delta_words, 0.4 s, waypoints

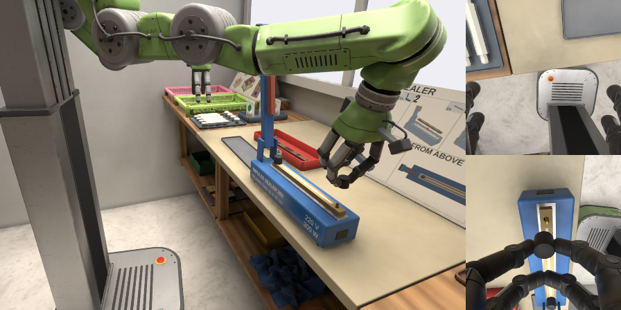R 210 237 487, -10 96 27, -94 0 -35, 14, tips 18 -14 145, 18 16 146, -18 5 142, -18 -4 142. L -115 212 1074, 0 100 0, 22 0 -97, 126, tips 18 74 147, 18 -74 147, -18 -74 147, -18 74 147. Base. Camera 381, 1 39 92, 100 -3 0

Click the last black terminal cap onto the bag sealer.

R left 5 down 9 near 3 ccw 2 close 14t500532480i500454468m500465474r500534474 L away 1 tipaway 0 B500500500
